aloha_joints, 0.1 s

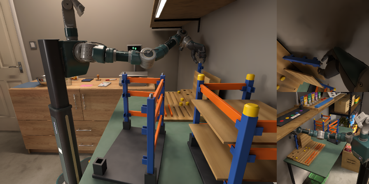R joints 76 50 -35 51 -1 -99 10, 542 -656 276, -51 -38 -77, 60 -80 0, 14, tips 15 26 124, 15 67 125, 6 43 74, -10 40 66, -21 39 60. Torso joints 744. Base. Camera -472 -976 400, 73 61 -31, 63 -77 -2
[1.322, 0.874, -0.604, 0.891, -0.011, -1.723, 0.172, 0.15, 0.015, 0.026, 0.124, 0.015, 0.067, 0.125, 0.006, 0.043, 0.074, -0.010, 0.040, 0.066, -0.021, 0.039, 0.060, 0.744, 0.000, 0.000, 0.000]

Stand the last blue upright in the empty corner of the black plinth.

[1.286, 0.880, -0.595, 0.906, -0.003, -1.716, 0.193, 0.15, 0.015, 0.026, 0.124, 0.015, 0.068, 0.125, 0.006, 0.043, 0.075, -0.010, 0.040, 0.067, -0.021, 0.039, 0.060, 0.744, 0.000, 0.000, 0.000]
